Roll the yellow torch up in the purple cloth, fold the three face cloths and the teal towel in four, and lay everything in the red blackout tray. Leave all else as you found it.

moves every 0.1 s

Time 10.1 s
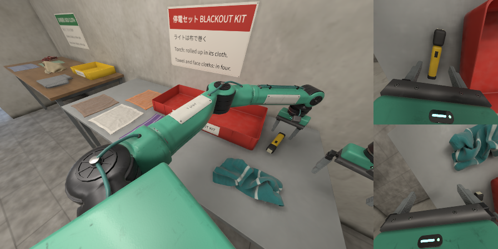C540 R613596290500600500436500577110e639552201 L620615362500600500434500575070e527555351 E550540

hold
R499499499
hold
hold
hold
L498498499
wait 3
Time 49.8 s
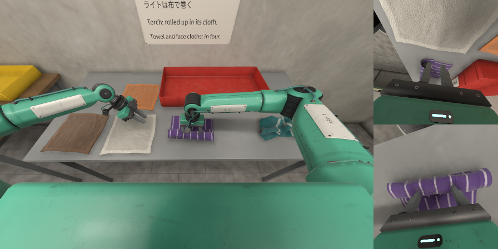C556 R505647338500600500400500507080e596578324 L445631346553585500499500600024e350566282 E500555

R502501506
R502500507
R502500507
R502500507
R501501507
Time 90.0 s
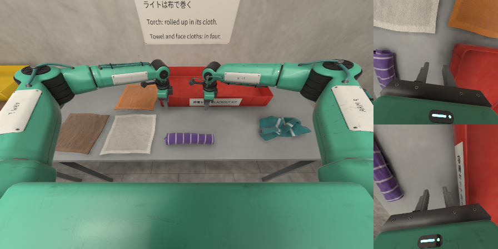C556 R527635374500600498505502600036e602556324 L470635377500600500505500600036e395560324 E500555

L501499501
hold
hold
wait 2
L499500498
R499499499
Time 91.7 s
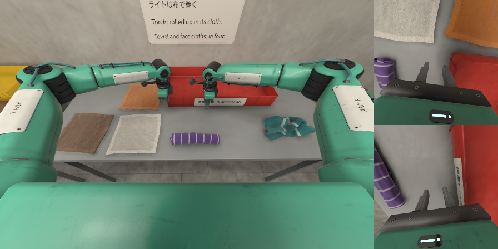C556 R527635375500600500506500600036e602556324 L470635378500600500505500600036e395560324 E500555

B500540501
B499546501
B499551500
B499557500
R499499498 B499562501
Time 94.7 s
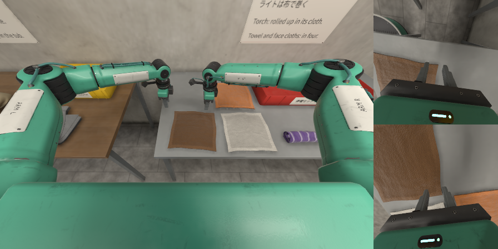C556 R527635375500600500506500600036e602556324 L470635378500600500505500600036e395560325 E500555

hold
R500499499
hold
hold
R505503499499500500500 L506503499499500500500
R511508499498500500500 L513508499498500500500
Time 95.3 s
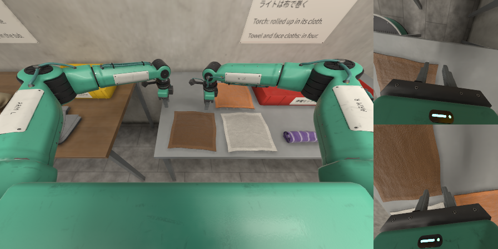C556 R528635375500600500506500600036e603556324 L471635378500600499505501600036e396560325 E500555

R518514499496501500500 L521513499497501500500
R521517500496501501500 L526516498496501501500
R521519500496501501500 L526519498496501501500
R517521499496501500500 L523522499497501500500
R511522499 L515523499498501500500
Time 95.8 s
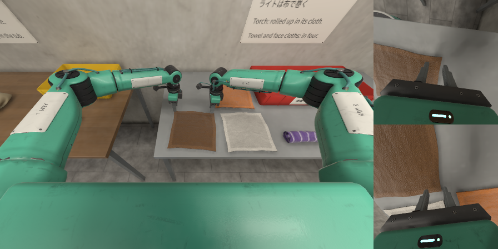C556 R537645375499600492507508599036e606562322 L483645377499600492507508599036e409567329 E500555

R504522499499500500500 L507523499e515513502
R501517499 L502519499e510510501
R500512499 L500515499e506508500
R499507499 L500509499
R499506499 L500506499
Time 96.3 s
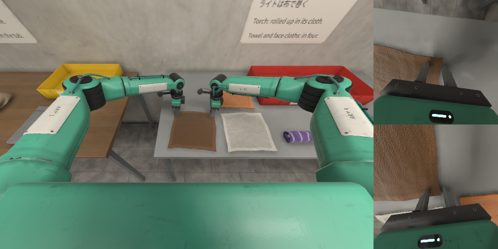C556 R539653375499600491507509599036e605566321 L485654377499600492507509599036e413571329 E500555

R499505499 L500504499
R500504499 L499504499
hold
R500502499
hold
hold
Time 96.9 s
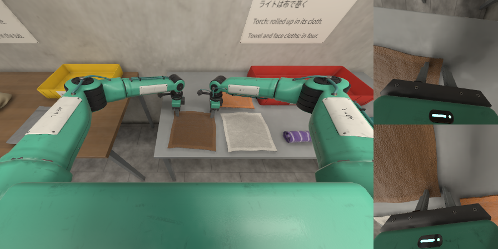C556 R539655375499600492507508599036e605567322 L485656378499600492507508599036e414573329 E500555

R500502499500500500497 L500501499500500500497
L500502499500500500508
L500502499500500500497
R500501499499500500497
L500501500500500500497
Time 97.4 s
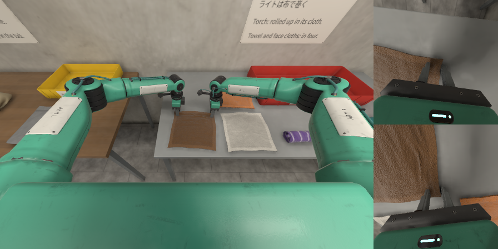C556 R539655375499600492507508599030e605567322 L485656378499600492507509599030e414573330 E500555

R500501499500500500497
L499501499500500500497
R500501499500500500497
L499502499500500500497
R500501499500500500497
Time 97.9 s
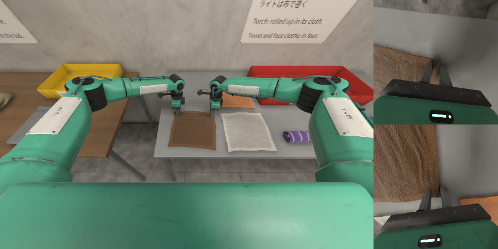C556 R539655375499600491507509599024e605567322 L485656378499600491507509599021e414573329 E500555

L500501499501500500497
R500501499500500500497
L499502500500500500497
R500501499501500500497
L499502500500500500497
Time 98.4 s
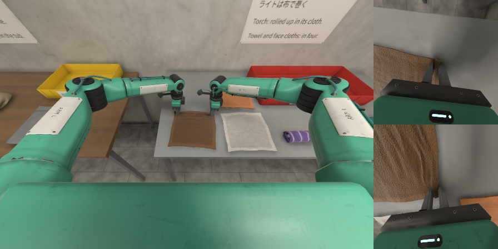C556 R539655375499600491507509599015e605567322 L485656378499600491507509599016e414573330 E500555

R500501499500500499497
L499502499501500500497
R500502499500500500497
L499502499501500500497
hold
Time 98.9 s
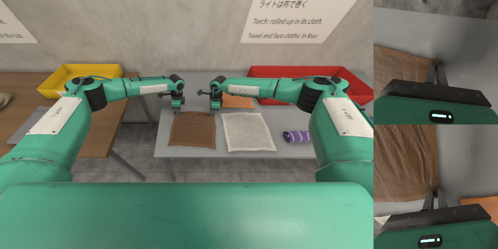C556 R539655375499600491507509599011e605567322 L485656378499600491507509599007e414573330 E500555

L499502499500500500500
R500501499500500500497 L499502499500500500497
hold
R500501500501500499497 L500501499
hold
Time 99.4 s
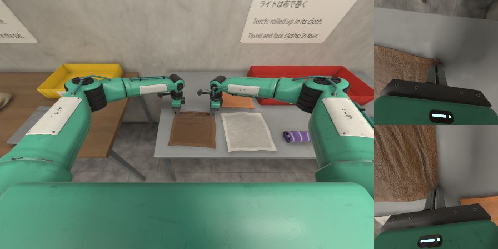C556 R539655375499600491507509599005e605567322 L485656378499600491507509599004e414573329 E500555

R500501499500500500500
L499501499500500500505
R500501499500500500497
hold
hold
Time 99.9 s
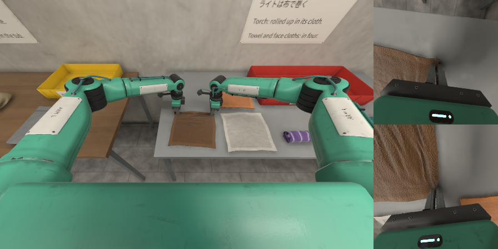C556 R539655375499600491507509599004e605567322 L485656378499600491507509599005e414573329 E500555

R500501499501500500505
hold
R500501499500500500505
hold
hold
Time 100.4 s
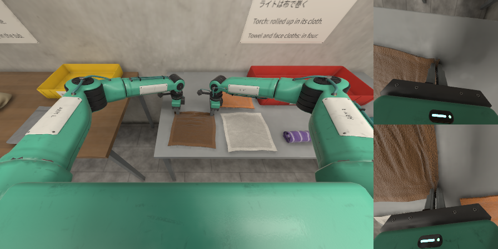C556 R539655375499600491507509599005e605567322 L485656378499600491507509599005e414573329 E500555

R500495495502500499500 L499496494502500500500
R499489490504500499500 L499489490503500500500
R498483484505500500500 L498483484505500499500
R498480480506500500500 L498479481506500499500
R498479478507500499500 L498479479507500499500
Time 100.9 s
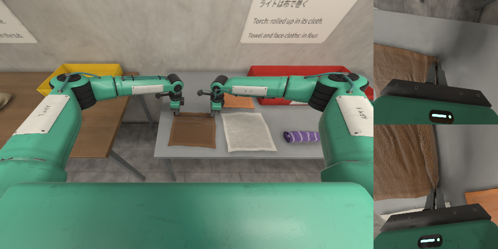C556 R538648368500600499507501600005e610563319 L484649371500600499507501600004e407569328 E500555

R498481479506500499500 L498480480507500500500e485484497
R498482480506500500500 L498482480506500500500
R498483480506500500500e509487495 L498484480506500500500
R498485479507500500500 L498486480506500499500
R497487479507500499500 L498487480507500499500
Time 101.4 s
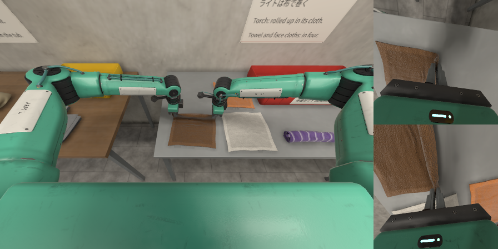C556 R537639358500599511507489599005e617555316 L483640361501599511507489599004e398561326 E500555

R497489479506500499500 L498488480507500500500
R498491480506500499500 L498491480506500500500
R498493480507500500500 L498494481506500500500
R498495479507500500500 L498496480506500499500
R498498479506500499500 L498498480507500499500
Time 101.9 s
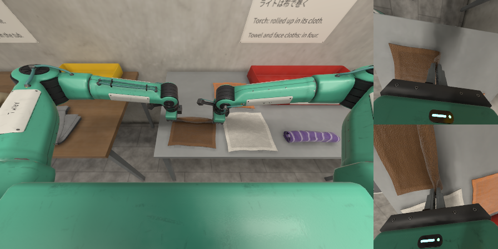C556 R536635348501597523507477597005e621554313 L482636351502597522507477597004e393559324 E500555

R498501479506500499500 L498501480507500500500e496500498
R497503479507500499500 L498503480507500500500e498499499
R498505479507500500500 L498505480506500500500e498502499
R498508479507500500500 L498508480506500500500e498508499
R498509479506500499500 L498509480507500500500
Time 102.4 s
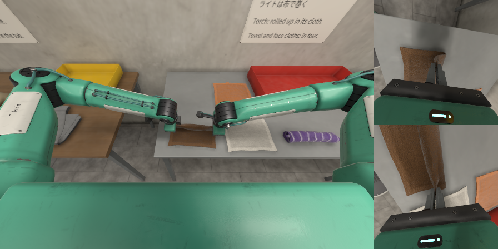C556 R535639337502594534507466594005e622556313 L481639341502594534507466594004e391560323 E500555

R498511479506500499500 L498511480507500499500
R497512479507500499500 L498512480507500499500
R498514479507500499500 L498514480507500500500
R498514480507500499500 L498515480506500500500
R498514481506500500500e492516503 L499515482506500500500
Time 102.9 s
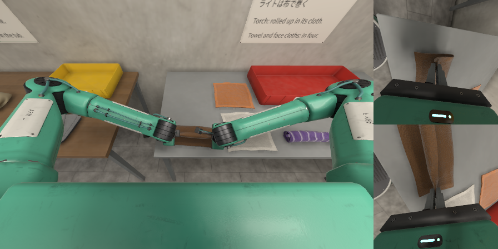C556 R534645328503590544507456590005e619565314 L481646332503590544506456590004e392568322 E500555

R498513483506500500500 L499514483506500499500
R499510487505500500500 L499510486505500500500
R499508490 L499507490503500500500
R499504494 L499504495
R499501497501500499500
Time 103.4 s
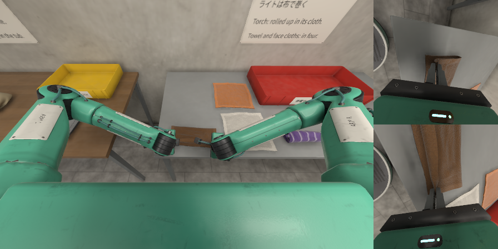C556 R533651322503587550507450587005e616572315 L480652326503587550506450586004e393575322 E500555

hold
R500499499
hold
hold
hold
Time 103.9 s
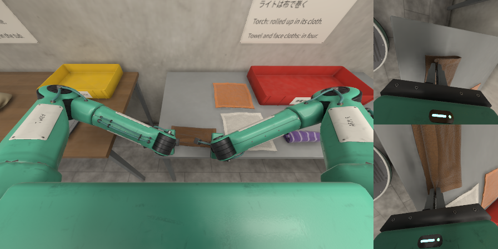C556 R533651322504587550506450586005e616572315 L480652326503587550506450587004e393575322 E500555

R500501499493500501500 L500500499494500500500
R500502499486500501500 L500502499487500501500
R500501499483500501500 L500502499483500501500
R500501499483500501500 L500502498482500501500
R500501498482500501500e505487499 L499502498482500501500e499489501
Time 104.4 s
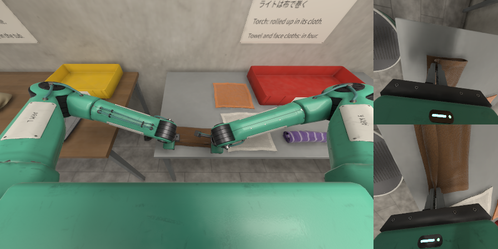C556 R533652322502596527507473596005e619568314 L480653326502596527507473596004e392572322 E500555

R499501498483500502500 L500501498483500501500
R499500499489500501500 L500499498489500501500
hold
L500499499
hold
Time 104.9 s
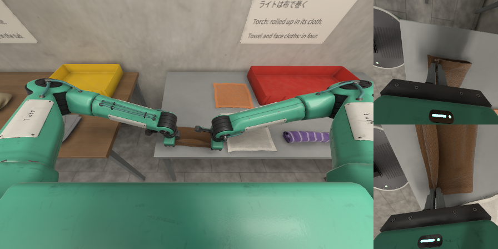C556 R533652321501599514507486599005e619565314 L480653325501599514507486599004e392569322 E500555

R500499499500500500511 L500500499500500500511
hold
hold
hold
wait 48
R500500495498500500500 L500499495498500500500
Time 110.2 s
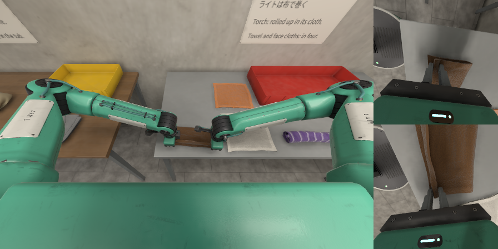C556 R533652321501599514507486599016e619565314 L480653325501599514507486599015e392569322 E500555

R499500491496500501500 L499499491496500500500
R499499488495500501500 L499500488495500500500
R499499485494500500500 L499500485494500500500
R499499484494500500500 L499500484494500500500
R499499484495500500500 L499499485495500500500
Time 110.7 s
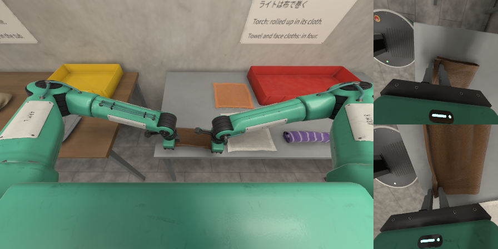C556 R533652315500600504507496600016e620566313 L480654319501600504507496600015e391570322 E500555

R499498485496500500500 L499498485496500500500
R499496486497500500500e499498501 L498495486497500501500
R499492489e500495501 L498492490498500501500
R499488493e501492501 L499488493
R499486495 L500487495
